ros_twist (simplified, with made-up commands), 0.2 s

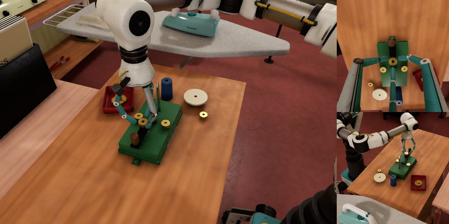R 555 46 117, 0 0 -100, 89 -45 0, 35, tips 0 -23 199, 20 12 199, -21 12 199. Camera 286 424 598, 32 -64 -70, -90 -44 -1

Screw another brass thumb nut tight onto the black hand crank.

twist: {linear: {x: 0.002, y: 0.000, z: -0.002}, angular: {x: 0.00, y: 0.00, z: 1.67}}
gripper: {position: 0.035}
thumb: {thumb_x: 0.000, thumb_y: 0.000, thumb_z: 0.000}
index: {index_x: 0.000, index_y: 0.000, index_z: 0.000}
middle: {middle_x: 0.000, middle_y: 0.000, middle_z: 0.000}
